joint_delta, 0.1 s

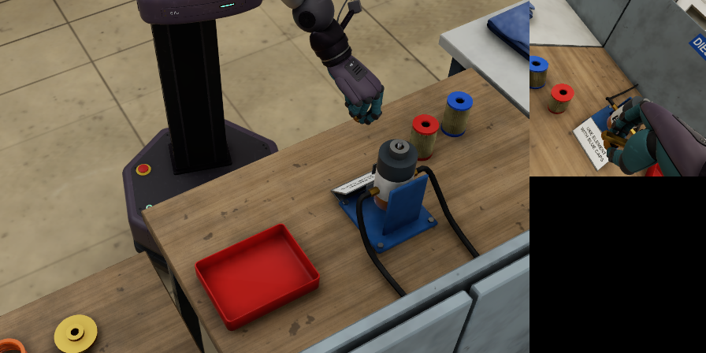R joints -8 37 26 102 -37 9 20, 527 286 192, -1 0 -100, 77 64 -1, 12, tips 15 30 124, 25 59 126, 7 56 125, -10 43 56, -22 41 51. Torso joints 750. Camera 1494 -103 1238, -63 12 -77, 22 98 -2

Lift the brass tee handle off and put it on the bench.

R265500229576542366622488t504515495i497488496m500496498r500500500l500500500
